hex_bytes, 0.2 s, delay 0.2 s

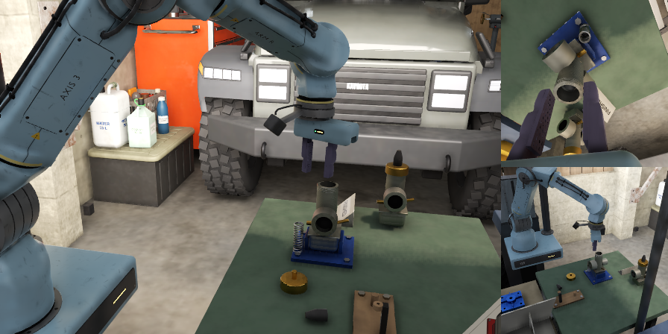R 106 279 791, -3 100 -3, -80 -1 61, 32. Camera 1300, 0 34 94, 100 0 0

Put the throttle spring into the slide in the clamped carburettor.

85884181F85082B3108DD
